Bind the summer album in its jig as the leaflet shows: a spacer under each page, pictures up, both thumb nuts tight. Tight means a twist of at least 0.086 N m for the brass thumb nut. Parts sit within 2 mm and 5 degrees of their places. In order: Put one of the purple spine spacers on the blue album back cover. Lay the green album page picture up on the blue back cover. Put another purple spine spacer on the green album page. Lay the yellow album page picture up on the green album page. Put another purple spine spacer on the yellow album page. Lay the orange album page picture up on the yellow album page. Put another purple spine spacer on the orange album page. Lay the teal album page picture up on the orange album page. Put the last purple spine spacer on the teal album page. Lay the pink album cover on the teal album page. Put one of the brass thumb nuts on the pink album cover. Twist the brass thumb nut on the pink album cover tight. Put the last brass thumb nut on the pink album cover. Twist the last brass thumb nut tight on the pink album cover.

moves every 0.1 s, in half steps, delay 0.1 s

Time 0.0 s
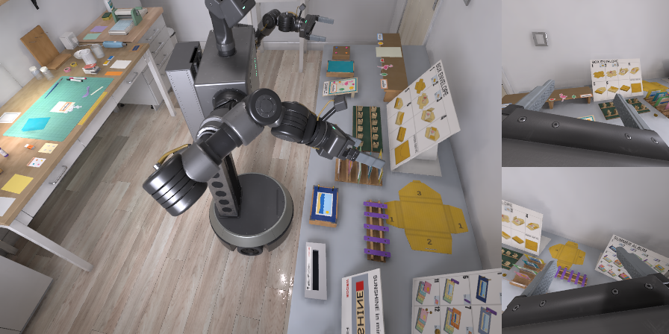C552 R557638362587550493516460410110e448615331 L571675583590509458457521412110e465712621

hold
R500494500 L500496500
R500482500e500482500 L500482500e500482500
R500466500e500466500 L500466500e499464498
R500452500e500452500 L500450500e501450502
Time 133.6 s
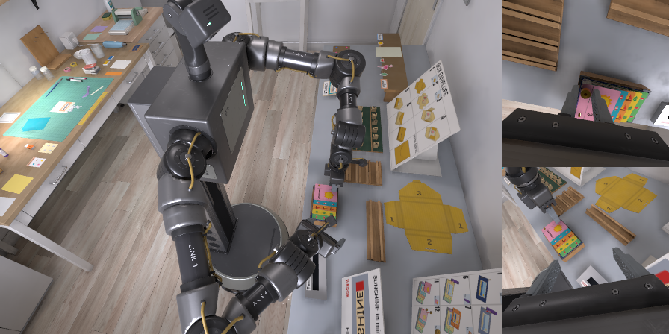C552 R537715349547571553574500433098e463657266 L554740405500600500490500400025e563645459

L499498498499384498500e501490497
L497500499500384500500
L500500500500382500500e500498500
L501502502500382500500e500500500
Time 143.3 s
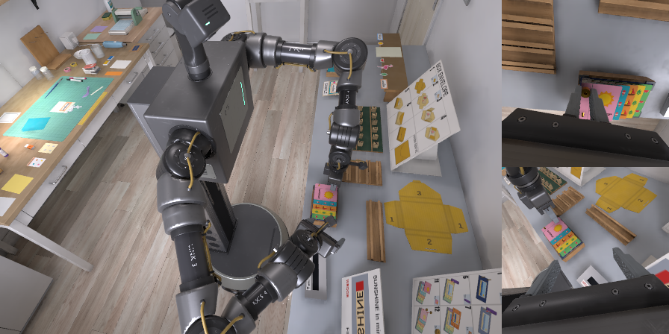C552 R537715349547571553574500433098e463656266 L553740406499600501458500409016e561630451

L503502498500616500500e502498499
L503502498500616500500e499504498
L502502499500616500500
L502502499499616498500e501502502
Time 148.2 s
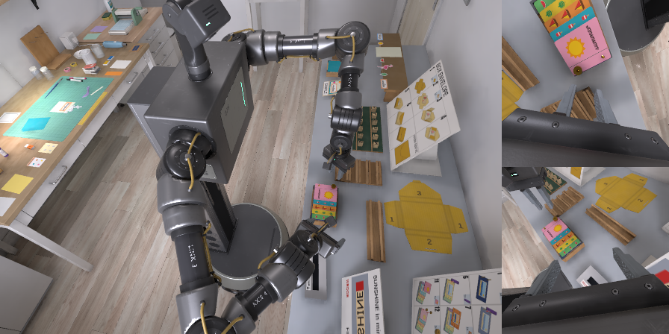C552 R537715348547570553574500433098e463657266 L556731416500600500434500575034e564623461

L522502614501412502500e510502614
L521500609500414500500e502500608
L520498608500414500500
L520500610500412500500
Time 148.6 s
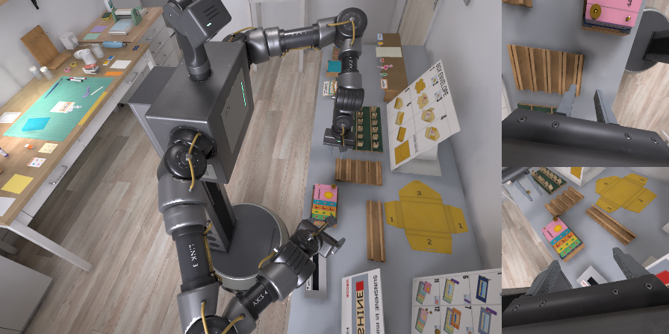C552 R537715349547571553574500433098e463657266 L560731439500600500403500523034e566624485

L521502612501412502500
L523502611501412502500e473522619
L523500611502414499500e466520618
L521500609502414499500
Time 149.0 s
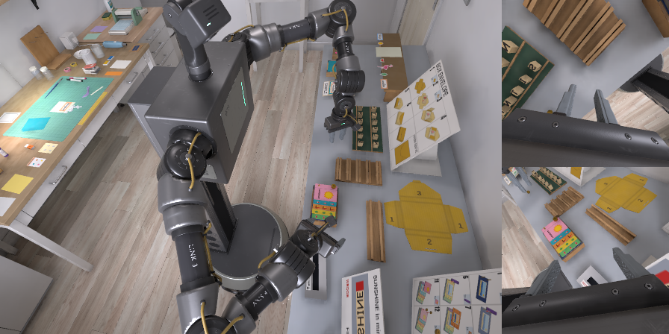C552 R537715349547571553574500433098e463657266 L564731461499600500408499462034e562626509

L520498610502414499500
L520500610500414500500
L523500611500414500500
L523508611500414500500
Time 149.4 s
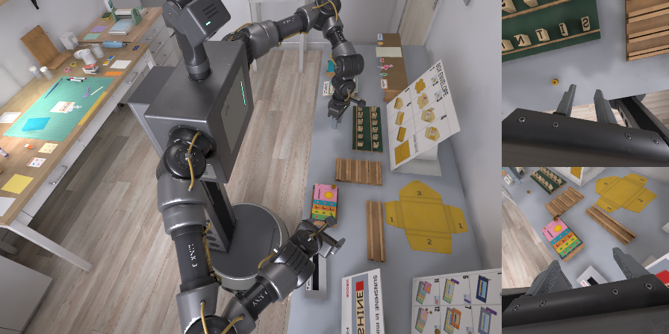C552 R537715349547571553574501433098e463657266 L568731484500600500446500416034e553629530

L521518600500420500500
L515544576502440499500e475522535
Re503496498 L509566544502464499500
L503564517502486499500
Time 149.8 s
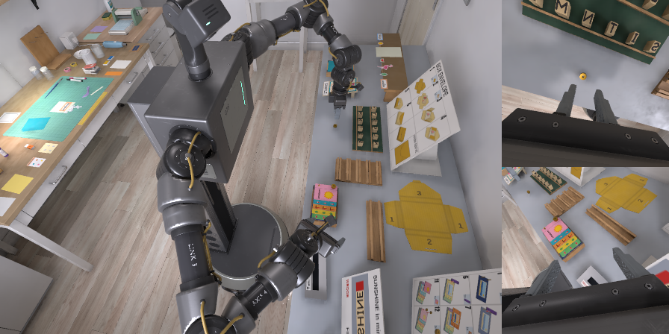C552 R537715349547571553574500433098e463657266 L571737502500600500493500400034e543632543

L502548503500496500500
L500524500
hold
hold
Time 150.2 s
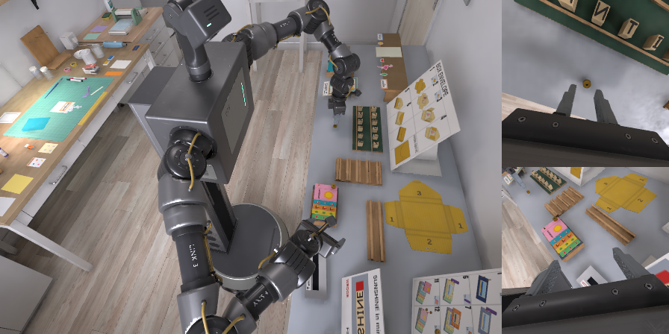C552 R537715349547571553574500433098e463656266 L572745503499600500496500400034e544637542

hold
hold
hold
hold
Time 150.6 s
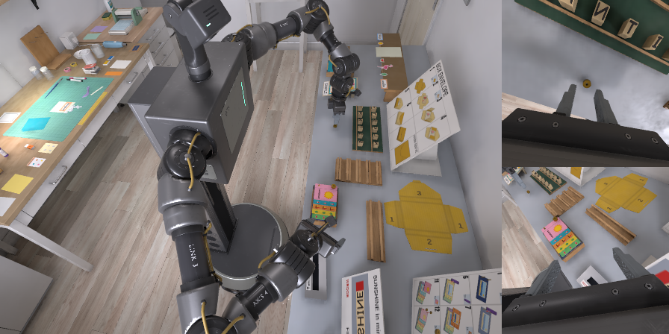C552 R537715349547571553574500433098e463656266 L572745503500600500496500400034e544637542

hold
L499500498
L499500498
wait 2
L502512499
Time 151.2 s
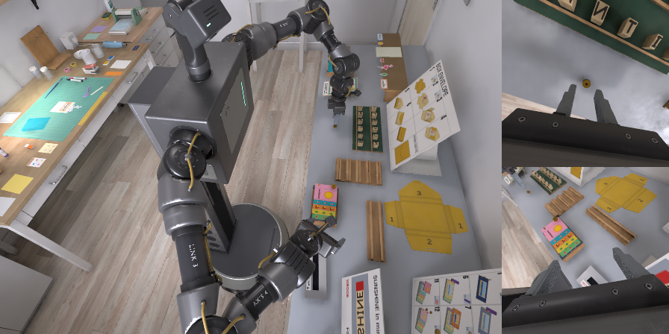C552 R537715349547571553574500433098e463656266 L572745503500600500496500400034e544637542

L502524496
L502534496
L502534496e500532496
L501530497
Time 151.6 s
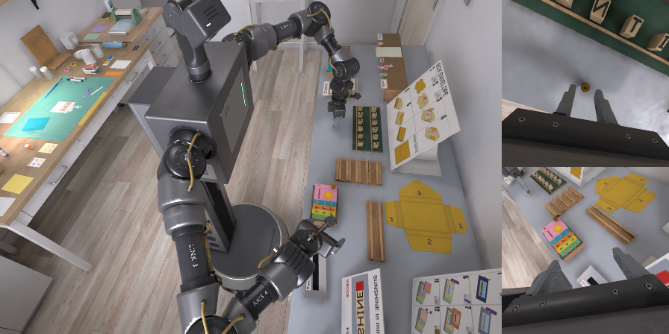C552 R537715349547571553574500433098e463656266 L572750502500600500496500400034e545640540

L500524500
hold
hold
L500500500
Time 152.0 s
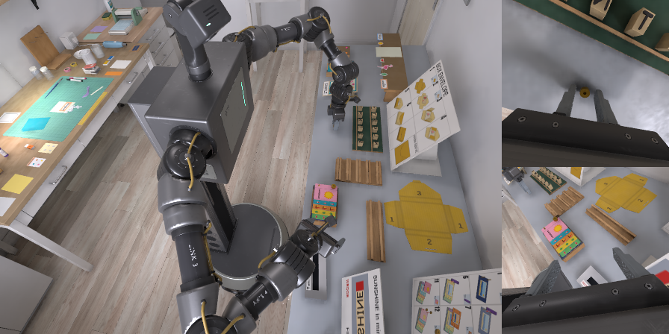C552 R537715349547571553574500433098e463656266 L572754502500600500496500400034e545644540

L500500500502500499477
hold
L500500500500500500500
hold
hold
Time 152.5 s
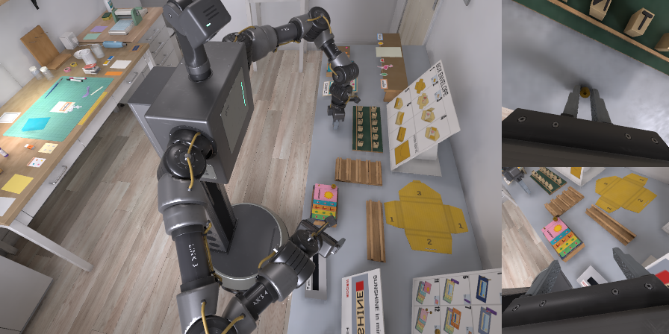C552 R537715349547571553574500433098e463656266 L572754502500600500496500400017e545644539

hold
L500500500500500500494
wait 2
L500482500500498500500
L500462500500494500500
L500430500500474500500
L496410498500454500500
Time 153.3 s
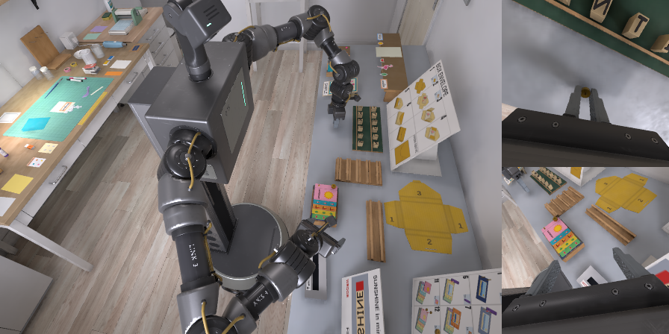C552 R537715349547571553574500433098e463656266 L573751502500600500498500400017e545642541

L491404475500434500500
L484420449500424500500
L477452418500424500500e530482465
L469484399499428503500e545498441
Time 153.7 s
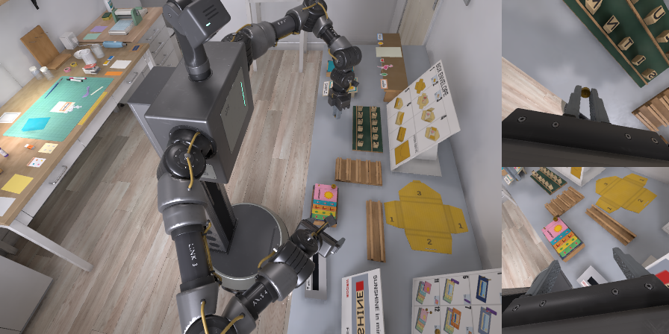C552 R537715349547571553574500433098e463656266 L571733498501600500538500408017e543635543

L465502388499432503500e554510421
L464504386498432501500e551518416
L465502388500434500500e550514410
L463504389500432500500e548514399
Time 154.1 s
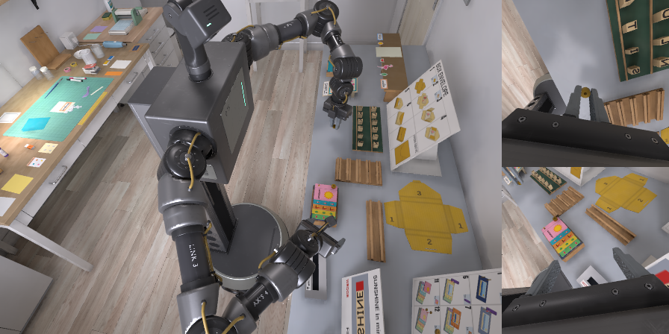C552 R537715348547571553574500433098e463656266 L565731476500600500577500436017e553636529

L464504386500432500500e545504391
L466502386498432501500e537498387
L465502388498434501500e530502382
L463504389500432500500e523510382
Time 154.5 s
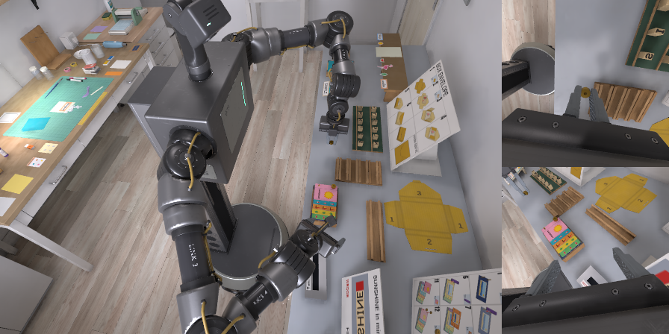C552 R537715349547571553574500433098e463656266 L558732453500600500598500478017e562637508

L465502388500432500500e516498374
L466502389500434500500e507498375
L465502388498434501500e498504381
L463504389498434501500
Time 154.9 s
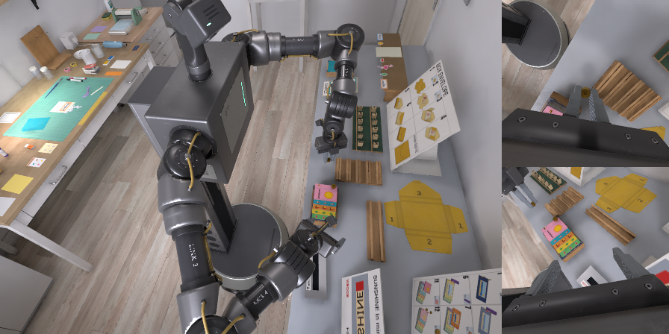C552 R537715349547571553574500433098e463656266 L551733431500600501597500525017e566637482

L468502400499438498500e486510398
L471502412499446498500e483496405
L481506439500462500500e486494436
L490508466498478501500e490500461
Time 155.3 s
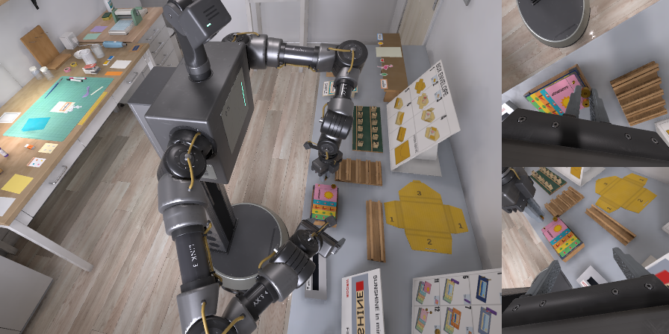C552 R537715349547571553574500433098e463656266 L544734410500600500578500563017e564639461

L496508486e496504486
Le499506498
hold
hold
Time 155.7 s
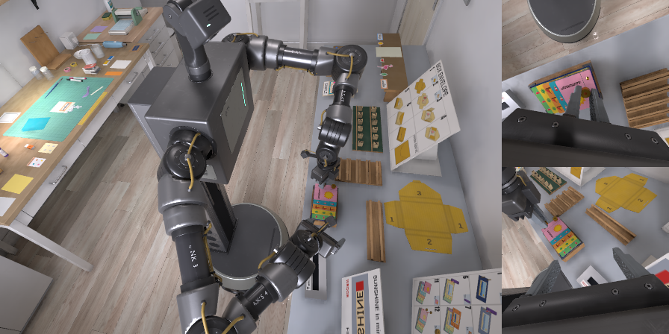C552 R537715349547571553574500433098e463656266 L543735405500600500571500570017e562639456

hold
hold
hold
hold
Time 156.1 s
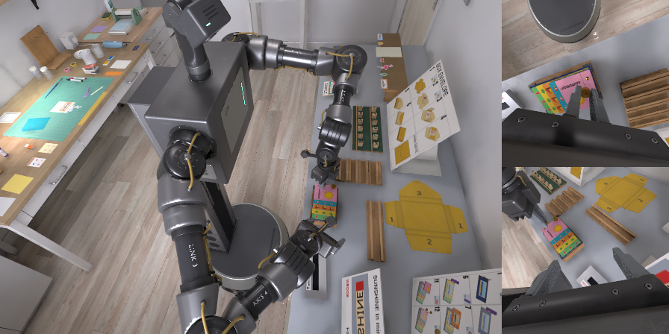C552 R537715348547571553574500433098e463656266 L543735405500600500571500570017e562640456

L494500509
L487502513502500499500
L484504515
L485506514
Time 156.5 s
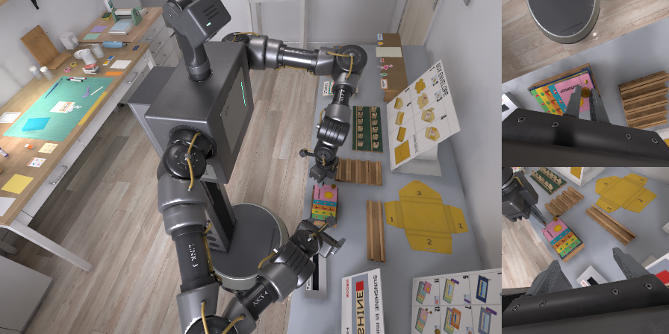C552 R537715349547571553574500433098e463656266 L541735407500600500571500570017e563640457

L490506511
L496506505
L498508501
L500508500
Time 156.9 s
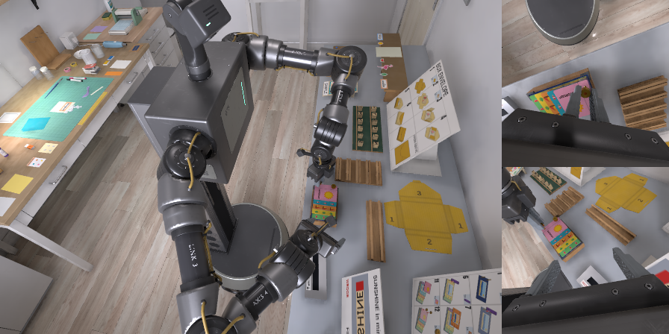C552 R537715349547571553574500433098e463656266 L540737408500600500571499570017e563641457

L500510500
L500510500
L498508501
L500506500
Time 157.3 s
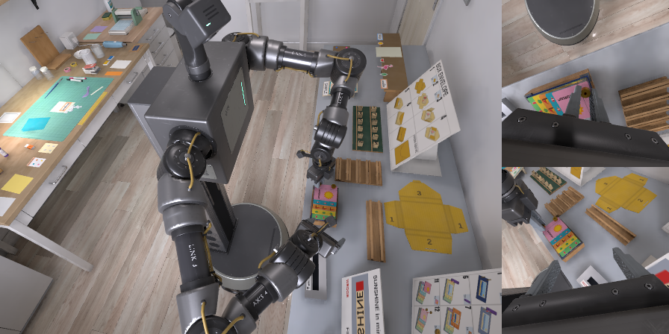C552 R537715349547571553574500433098e463656266 L540739408500600500571499570017e562643457

hold
L500502500500506500500
L500500500500544500500
L500500500500586500500e500482493
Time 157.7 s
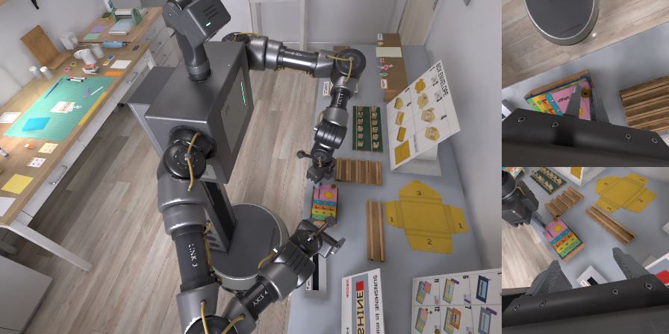C552 R537715349547571553574500433098e463656266 L540739408500600500574500567016e562643457

L500500500500610500500
L500502500500616500500e499474487
L500502500502618499500
L501502502502614499500
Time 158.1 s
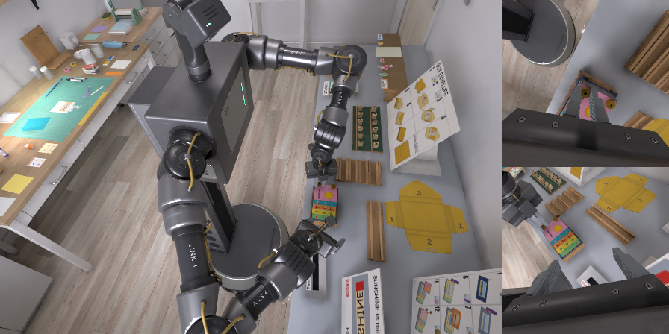C552 R537715349547571553574500433098e463656266 L540739408500600500600500498016e562639456

L501502502500616500500e497478488
L501502502500616500500
L501502502502616499500
L500502500502616499500e494476480
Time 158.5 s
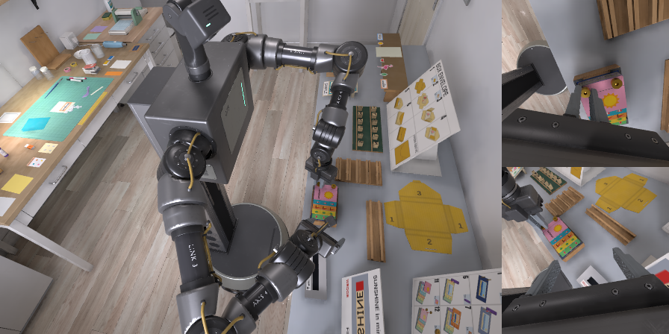C552 R537715349547571553574500433098e463656266 L540739408500600500567500426016e562634453

L500502500502618499500
L500502500500616500500
Re501500502 L500502500501616502500e499496498
L500502500501616502500
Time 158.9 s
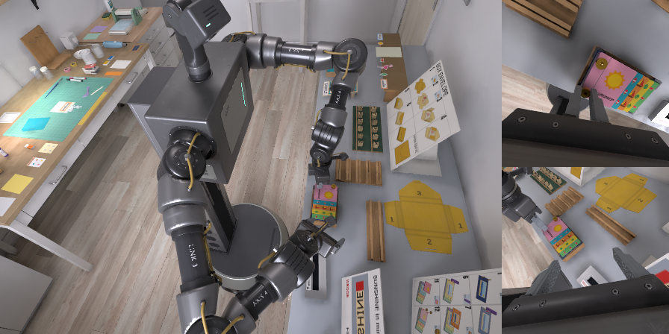C552 R537715349547571553574500433098e463656266 L540739408501600500492500400016e561630450

L500502500500614500500e501504502
L500502500500616500500e501504502
L500502500500618500500
L500502500500618500500e501502502
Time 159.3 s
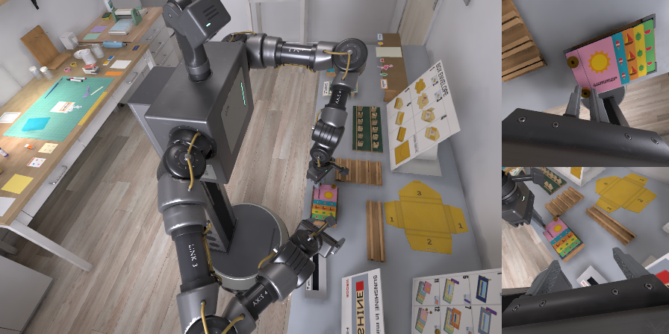C552 R537715349547571553574500433098e463656266 L540739408500600500422501437016e561630450

L500502500500618500500
Re500500500 L500502500500618500500e503510505
L500502500500616500500
L500502500501614502500e499502498
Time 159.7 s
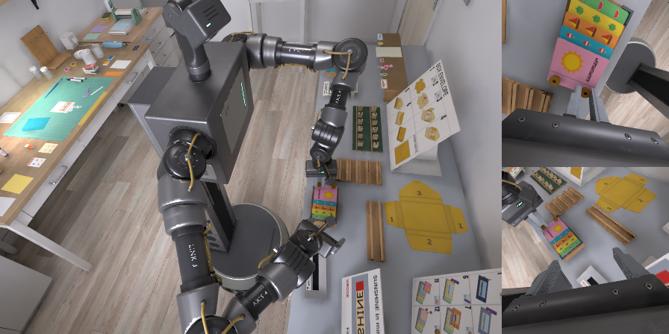C552 R537715349547571553574500433098e463656266 L540739409501600500401501514016e561629450

L500502500503616501500e502502499
L500502500502618499500
L500502500500616500500e501504502
L500502500500616500500
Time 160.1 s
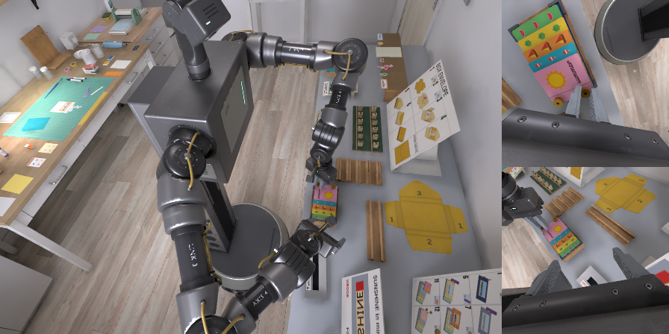C552 R537715348547571553574500433098e463656266 L540739408501600500442500581016e561629449

L500502500501618502500
L500502500501612502515
L500502500500578500509
L498502501500540500500
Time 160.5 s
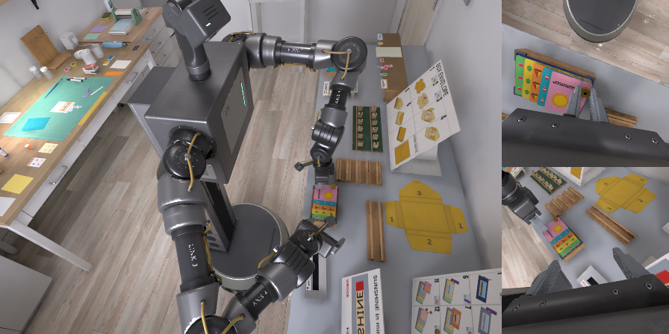C552 R537715349547571553574500433098e463656266 L540739408500600500517500599016e560627448

hold
hold
L500498500500500500500
hold
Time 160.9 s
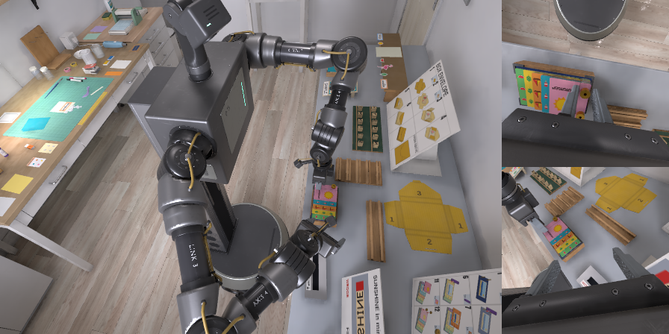C552 R537715349547571553574500433098e463656266 L540740408500600500526500597025e560627447

hold
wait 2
L500500500500454500500
L500500500500408500500
L501500502500382500500
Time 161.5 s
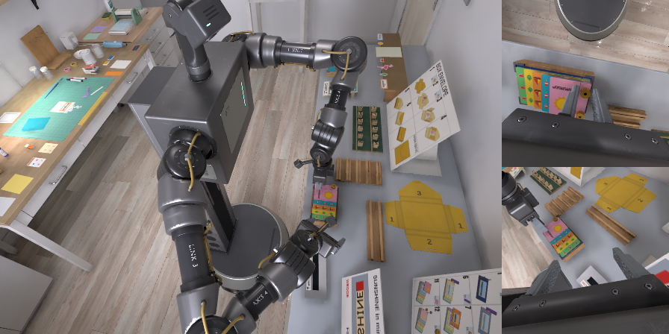C552 R537715349547571553574500433098e463656266 L540739408500600500517500599025e560627448

L501500502500382500500
L500500500500382500500
L500500500500380500500
L498500501500382500500
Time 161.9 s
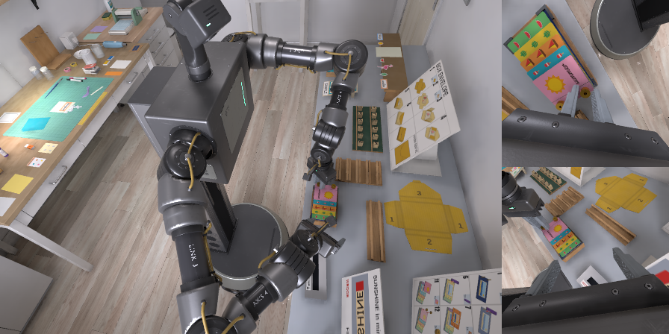C552 R537715349547571553574500433098e463656266 L540739408500600500439500579025e561633452

L501500502499382498500
L500502500499382498500
L500500500500382500500e501522509
L498500501500382500500
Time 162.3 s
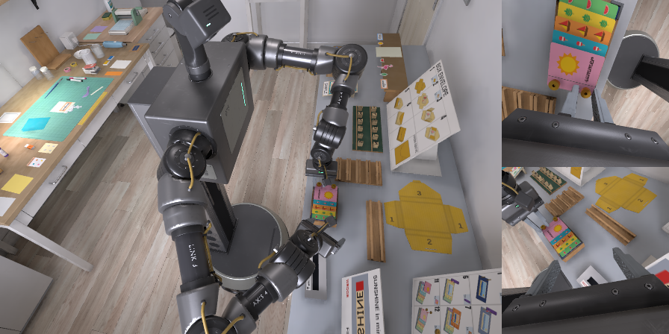C552 R537715349547571553574500433098e463656266 L540740408500600500400500508025e562638455

L500500500500382500500
L500502500500380500500
L500500500500380500500
L498500501500380500500e500502500
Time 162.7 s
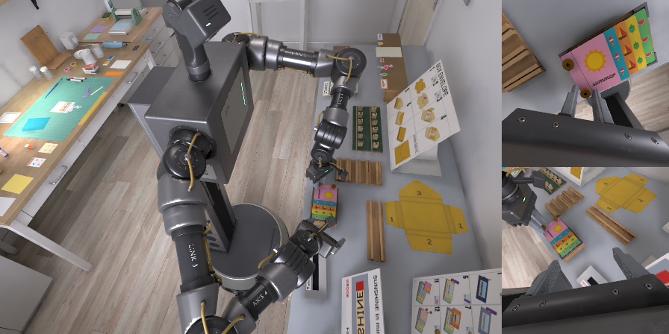C552 R537715348547571553574500433098e463656266 L540740408500600500427500432025e562643457

L500500500500382500500e501492497
L500500500500380500500
L500500500500382500500e500500500
L500500500500382500500e500494496
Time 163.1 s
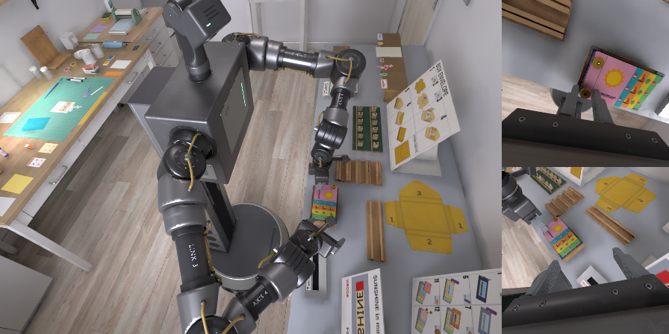C552 R537715349547571553574500433098e463656266 L540740408500600500502500400025e562644458

L500498500500380500500
L498500501500382500500e500502500
L500500500500382500500e500494496
L500500500500382500500
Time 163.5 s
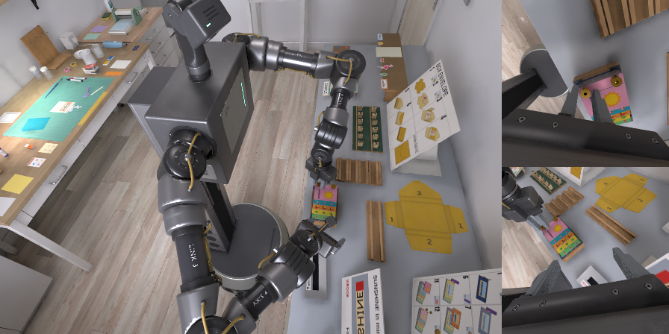C552 R537715349547571553574500433098e463656266 L540740408500600500575500434025e562644458

L500498500500380500500e500500500
L501500502500380500500e500498500
L500500500500382500500
L498500501500380500500
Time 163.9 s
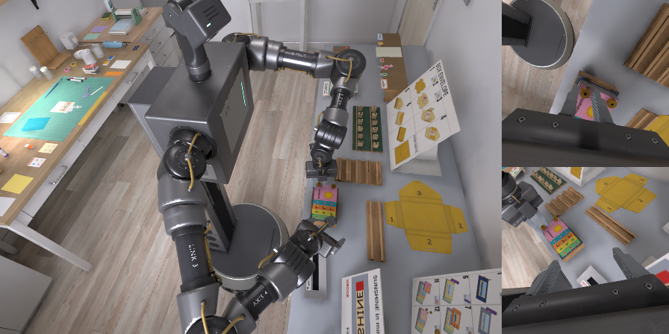C552 R537715349547571553574500433098e463656266 L540740408500600500599500511025e562644458

L500500500500388500485e500502500
L500500500500434500500e501484494
L500500500500488500500
L498500501500548500500
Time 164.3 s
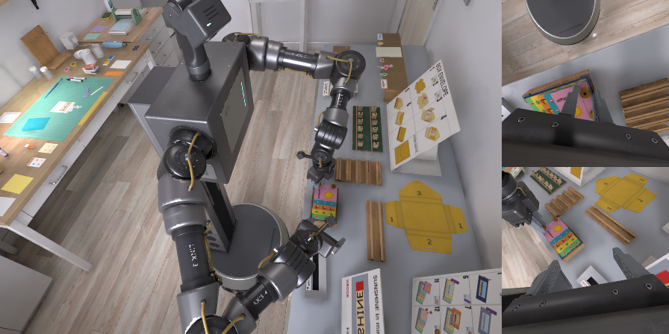C552 R537715349547571553574500433098e463656266 L540740408500600500569500573021e562645458

L500500500500590500500e501480494
L500500500500612500500
L500500500500616500493e499474487
L500500500500616500500
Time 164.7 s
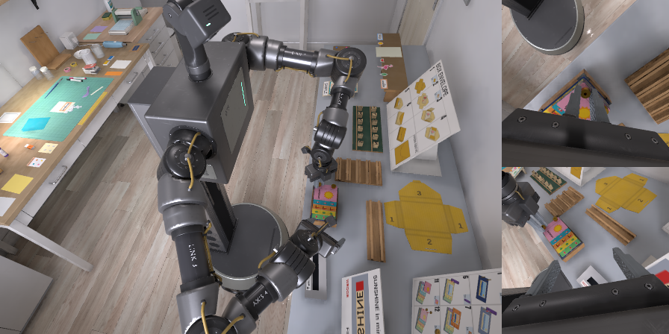C552 R537715349547571553574500433098e463656266 L540740408500600500595500531017e562641456

L500500500500614500500
L500500500502614499500e497472483
L500500500502616499500
L500500500500616500500
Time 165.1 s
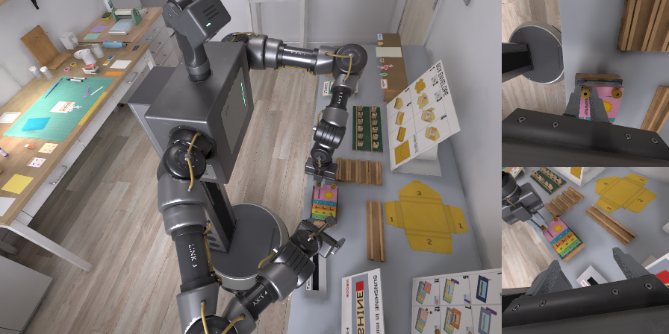C552 R537715349547571553574500433098e463656266 L540740408500600500588500452017e562636454

L500500500500616500500
L501500502500614500500e495474484
L501500502500614500500
L500500500500616500500e497490492
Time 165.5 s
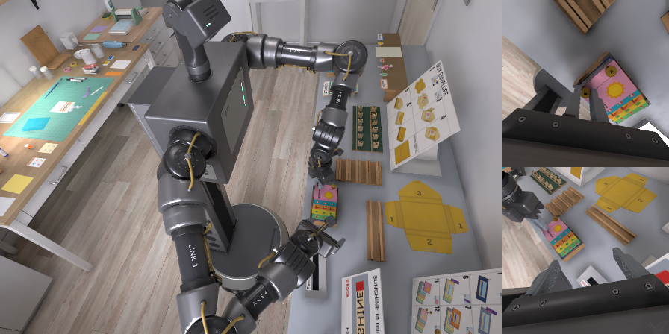C552 R537715349547571553574500433098e463657266 L540740408500600500526500403017e561632451

L500500500502616499500
L500500500500616500500e501504502
L501500502500614500500e503504505
L500500500500616500500
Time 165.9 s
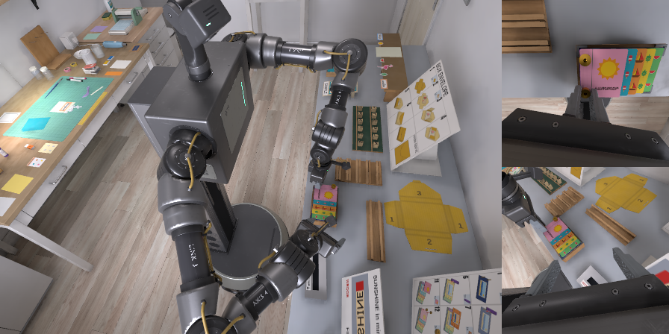C552 R537715349547571553574500433098e463656266 L540740408500600500448500415017e561630449

L500500500500616500500e501502502
L500500500500614500500
L500500500500616500500e502502503
L500500500500618500500e501502502
